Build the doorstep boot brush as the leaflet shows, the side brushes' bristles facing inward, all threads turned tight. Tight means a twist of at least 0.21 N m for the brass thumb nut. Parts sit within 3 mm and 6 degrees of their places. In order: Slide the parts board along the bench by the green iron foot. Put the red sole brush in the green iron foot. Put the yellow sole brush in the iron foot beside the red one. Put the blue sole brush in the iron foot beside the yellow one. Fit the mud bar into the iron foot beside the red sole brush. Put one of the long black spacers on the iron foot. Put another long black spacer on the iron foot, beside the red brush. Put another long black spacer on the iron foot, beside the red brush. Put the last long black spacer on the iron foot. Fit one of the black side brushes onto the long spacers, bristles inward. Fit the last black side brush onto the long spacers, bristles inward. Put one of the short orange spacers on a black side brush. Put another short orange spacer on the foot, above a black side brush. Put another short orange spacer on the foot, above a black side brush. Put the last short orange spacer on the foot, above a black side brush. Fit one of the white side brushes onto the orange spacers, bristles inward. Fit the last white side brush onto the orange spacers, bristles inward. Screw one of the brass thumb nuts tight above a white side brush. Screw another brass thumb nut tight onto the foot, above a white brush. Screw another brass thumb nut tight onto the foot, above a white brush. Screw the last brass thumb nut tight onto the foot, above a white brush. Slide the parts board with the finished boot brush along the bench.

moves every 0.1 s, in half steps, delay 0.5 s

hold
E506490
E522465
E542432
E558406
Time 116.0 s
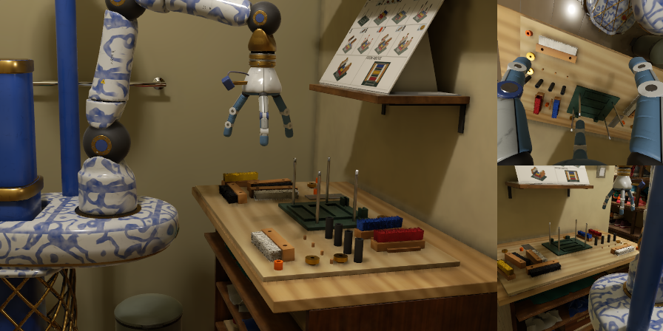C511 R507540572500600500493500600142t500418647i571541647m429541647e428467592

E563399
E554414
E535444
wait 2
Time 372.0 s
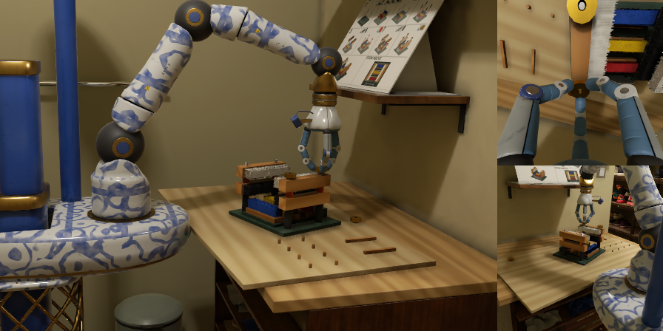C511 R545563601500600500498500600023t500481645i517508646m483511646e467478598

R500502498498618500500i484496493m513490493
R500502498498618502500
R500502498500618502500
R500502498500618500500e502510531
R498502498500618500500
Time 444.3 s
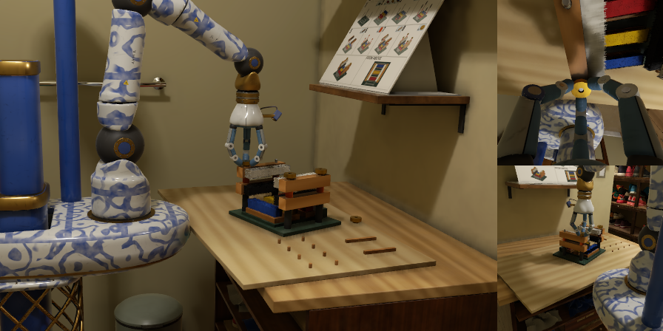C511 R499565622499600500494500400022t500481646i519509645m486510645e432467590

R504500497500524500500
R504500497i474492486m514484488
hold
Rt500515493i481493491m511487492
R505498495t500505498i493498498m504495498
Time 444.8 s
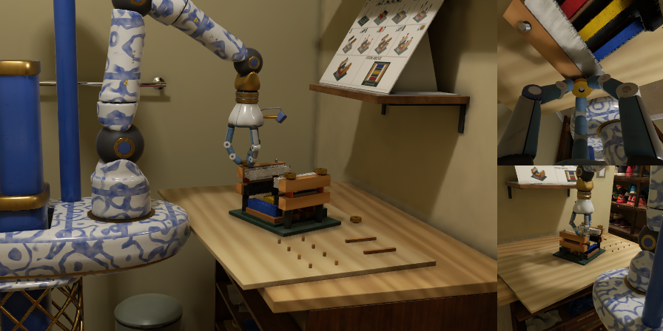C511 R499565622499600500440500420022t500481646i521508645m487509645e433467590

R505496495t500499500i501500500m499500500
Rt500499500i501501500m499500500
R504496497t500499500i501501500m499500500
R502478498t500499499i502502500m500500499
R502460498500496498500t500495499i505504500m495503499
R513452490502484496500t500494499i503504500m493503499
R529456477507468495500t500497501i500503501m495502501
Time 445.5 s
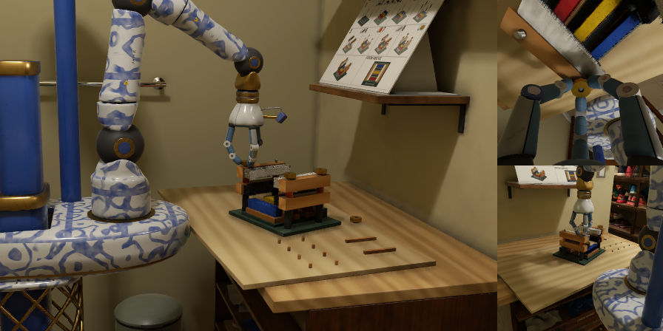C511 R499564622499600500438500422026t500479647i522508646m484510646e432467590

R551464462511444489500t500495501i502504501m494503501
R566470450514426484500
R573474444513418479500i502502500
R577476443511416475500m498501500
R583484447509420473500
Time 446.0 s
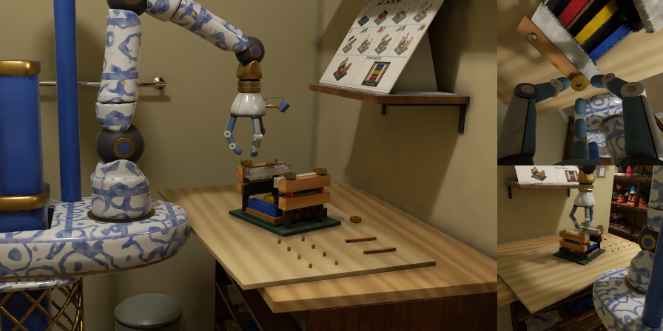C511 R502555620502600503447503415038t500473646i525513646m478513646e429466588

R586494454507426473500
R593510465505436474500
R600524474503446476500
R607540485503456478500
R610550491502462480500
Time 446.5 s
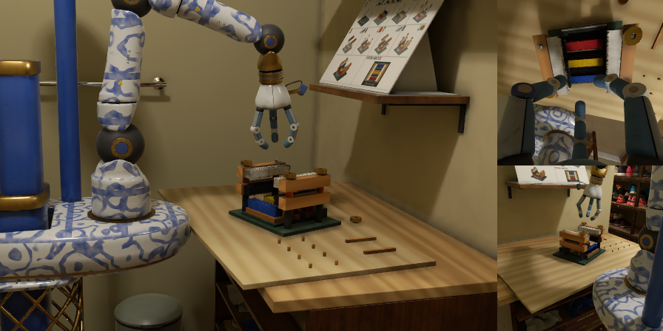C511 R522549606513597519515517403046t500469647i527515647m473516646e435467588

R609556495500464482500
R603562498500468482500
R584574506500476484500
R563588516501482488500
R539600527501490492500
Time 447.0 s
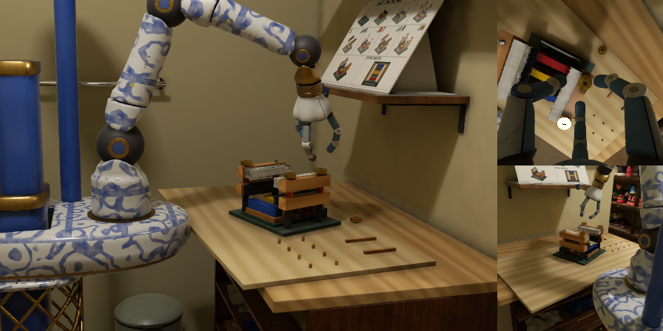C511 R548556600520593530561512421046t500469647i527515647m473516646e458473588

R522604531
R509586525
R504560519
R501532510
hold
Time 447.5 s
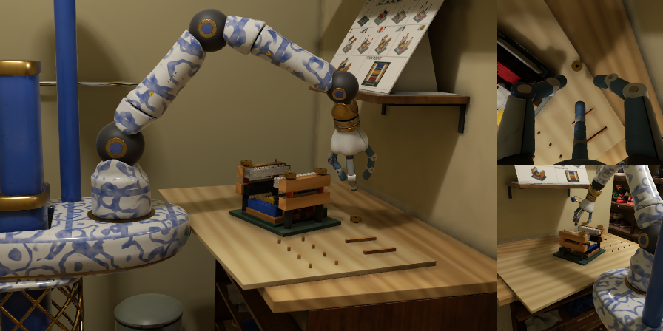C511 R568577603523591535576505436046t500469647i527515647m473516646e479486586

hold
hold
hold
R499514512487500509500
R499526524474500515500t500504499i498499500m502499500
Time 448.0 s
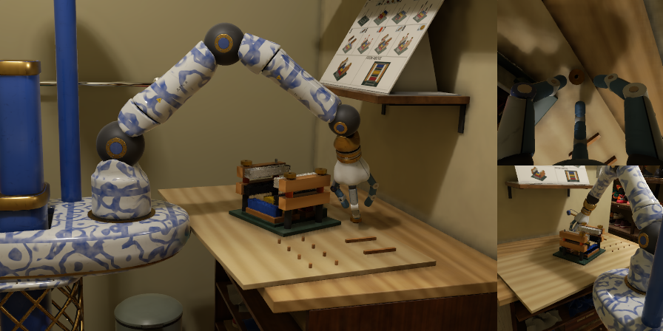C511 R570590606524591534576505436046t500469647i527515647m473516646e485491587

R507530529467500520500t500503499i497499499
R511526524470502519500t500506498i493496498m507496498
R509518513480502512500t500504500i497498500m503498500
R503506504491500505500i498498501m503498501
Rt500502501i498499501m502499501
Rt500504500i497498500m504498500
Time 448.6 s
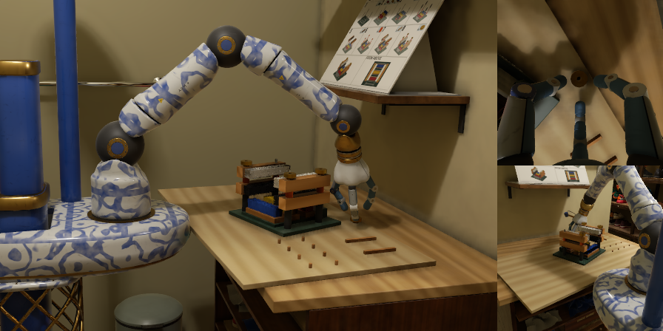C511 R570594609517596524576502435044t500471647i526515646m474515646e488496596

Rt500504500i496498500m505497500
Rt500504500i496498500
Rt500504500i496498500m504497500
Rt500499500i496498500m500499500
Rt500501500i499500500m501499499
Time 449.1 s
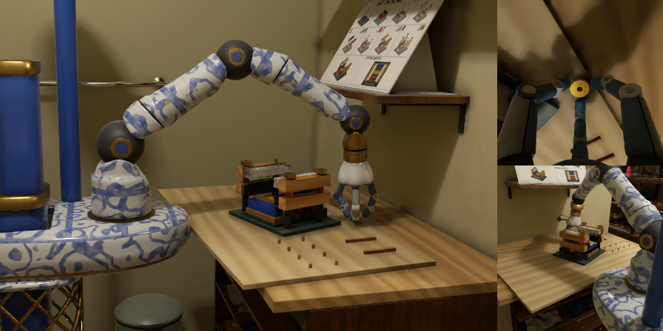C511 R571597611510599512576501435033t500476646i521512646m479512647e491500601

Rt500505498i496498498m506496497
Rt500509497i492495496m511494495
R498500500502500498500t500511496i489493494m514492494
R495492493511500491500t500508496i493496496m510493495
R490482485522500485500i491496496m510492495
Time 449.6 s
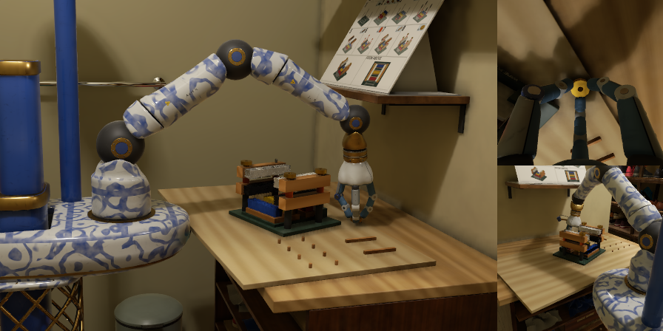C511 R571597611510599512576500435025t500479647i517510647m482510647e491500601

R491470477528500481500t500504498i491497496m509495496
R495460477530500481500t500503499i496498498m505497497
R500440486520500488500t500502500i497499499m503499499
R497420496507498495500t500495504i506504505m495503505
R478410514496486500500t500498504i503502505m497502505
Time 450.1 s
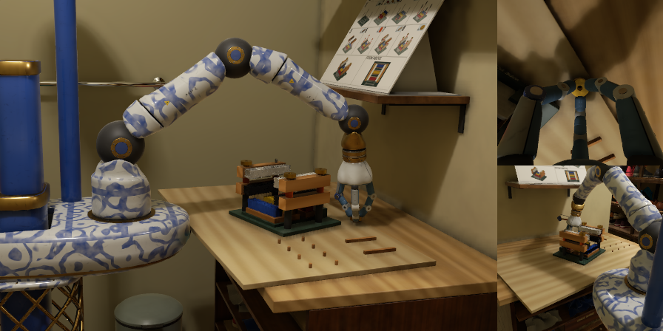C511 R570596611514598517576501435016t500485645i515507645m486508645e488496597

R456414527490472499500t500500502i502501503m499501503
R431432542482454500500t500505500i497498501m503498501
R443462536486460500500t500506500i496497500m504498500
R474488517i496498500m504498500
R496500502498496502500t500505500i495497500m504498500
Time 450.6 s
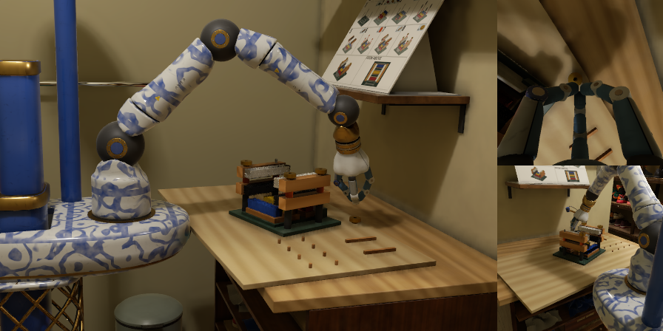C511 R569580608524591533577503436008t500487645i510506645m491505645e479486589

Rt500502499i498499499m502499499
Rt500505498i494497497m506496497
Rm507496496
R502504498500502500500m506496497
R509516493500506500500t500497499i502501499m498501499
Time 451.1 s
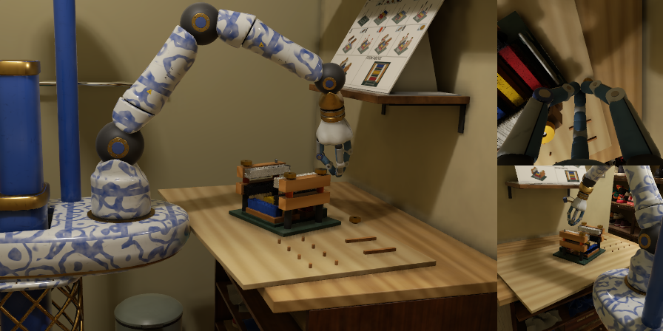C511 R558569614517594529591497458001t500492647i508504647m493504647e471480592

R518530488500512500500t500484500i513507500m487507500
R526540483500516498500t500482499i519511500m480511499
R526542483502518498500t500481500m482510500
R526544481502520498500i510506500
R528544481502520498500
